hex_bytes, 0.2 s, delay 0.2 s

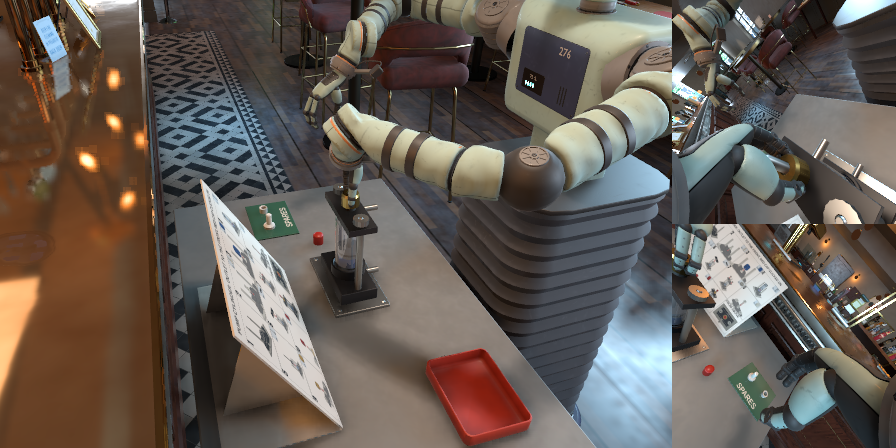R -20 486 1146, 0 100 0, -89 0 -47, 38, tips 13 14 105, 20 65 105, 6 65 106. L 36 526 873, 0 100 -2, 5 -2 -100, 28, tips 12 -18 104, 20 -59 105, 6 -60 105. Base. Camera 750, 1 56 83, 100 -1 0

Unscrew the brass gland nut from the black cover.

80080080080080080084380080080080080080080080080080680480B8038082F1D59800800800800800800800800800800800800
